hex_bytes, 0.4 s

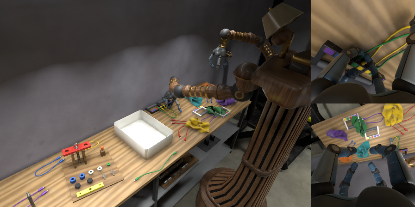R 573 686 1701, 1 100 8, -96 -1 28, 60, tips 0 -40 179, 40 0 179, 0 39 179, -39 0 179. L 192 1149 1736, -9 99 -9, 71 0 -71, 163, tips 0 149 154, 12 3 180, 0 -34 132, -13 4 180. Base. Camera 1170, 3 54 84, 100 -5 0

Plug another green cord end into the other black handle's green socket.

800800800800800800B1880080080080080080080080080080080080080080080080080080029B8008008008368217FD8008008007F280A7EE800800800
